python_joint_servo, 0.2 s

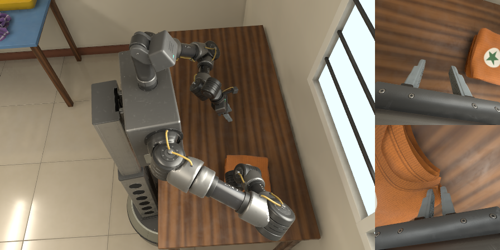R joints 76 39 -124 128 -59 -33 27, 311 -271 62, 0 0 -100, -57 -82 0, 15. L joints 52 25 -105 138 68 -109 -149, 393 98 187, 42 -16 -89, -22 -97 7, 50. Torso joints 835. Base. Camera 95 -693 1427, 6 53 -85, 98 -18 -4
right.servo_j([1.333, 0.689, -2.172, 2.228, -1.036, -0.585, 0.463])
right.gripper.move(0.015)
left.servo_j([0.916, 0.441, -1.829, 2.405, 1.188, -1.907, -2.604])
left.gripper.move(0.050)
torso.move(0.835)
base.move(0.000, 0.000, 0.000)

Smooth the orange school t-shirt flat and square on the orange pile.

right.servo_j([1.346, 0.692, -2.199, 2.233, -1.012, -0.588, 0.454])
right.gripper.move(0.018)
left.servo_j([0.915, 0.441, -1.828, 2.404, 1.190, -1.906, -2.606])
